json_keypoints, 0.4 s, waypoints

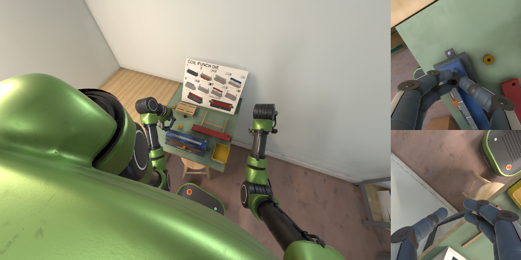R 591 -83 126, 0 0 -100, -87 50 0, 24, tips 0 -21 145, 12 20 147, -12 20 147. L 364 380 115, -6 -2 -100, 94 -35 -5, 9, tips 0 13 145, 12 -14 146, -12 -12 147. Base. Head 30 60. Camera 91 35 790, 43 25 -87, 50 -87 0
{"right": {"points": [591.2, -82.4, 245.6, 610.2, -93.5, 125.6, 571.8, -71.5, 125.6], "thumb": [0.0, -21.2, 145.3], "index": [11.5, 20.2, 146.9], "middle": [-11.5, 19.9, 146.8]}, "left": {"points": [371.7, 382.5, 235.1, 377.8, 374.6, 114.7, 351.1, 384.5, 116.1], "thumb": [0.0, 13.0, 145.0], "index": [11.5, -13.6, 146.0], "middle": [-11.5, -11.9, 146.6]}, "base": [0.0, 0.0, 0.000], "head": [0.524, 1.048]}

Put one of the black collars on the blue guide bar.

{"right": {"points": [591.2, -82.6, 245.7, 610.4, -93.8, 125.6, 571.4, -71.5, 125.7], "thumb": [0.0, -21.9, 145.2], "index": [11.5, 21.0, 146.9], "middle": [-11.5, 20.0, 146.8]}, "left": {"points": [371.8, 382.8, 227.1, 374.0, 376.4, 106.9, 355.2, 383.4, 107.9], "thumb": [0.0, 4.5, 141.9], "index": [11.5, -5.7, 143.0], "middle": [-11.5, -5.1, 144.2]}, "base": [-0.1, 0.0, 0.000]}
